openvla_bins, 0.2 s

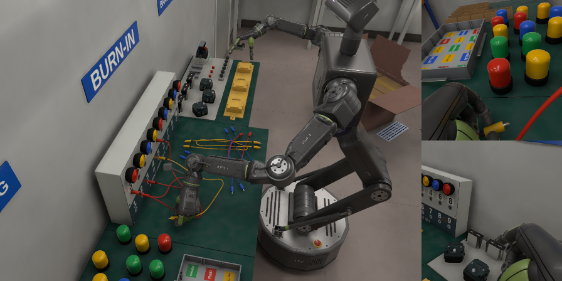R 153 -433 1664, -24 96 18, -95 -19 -25, 72, tips 15 -12 123, 16 105 124, 6 44 75, -10 40 66, -21 39 60. L -128 286 1185, -43 73 53, -19 -65 73, 0, tips 18 -35 106, 19 -56 108, 7 -45 63, -10 -42 56, -22 -42 51. Base. Camera 1030, 1 -74 -67

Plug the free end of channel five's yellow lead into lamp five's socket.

128 128 128 128 128 128 191 128 128 128 128 128 128 128 128 128 128 128 128 128 128 128 126 110 116 126 132 141 0 128 130 129 127 126 130 128 128 128 128 128 128 128 128 128 128 128 128
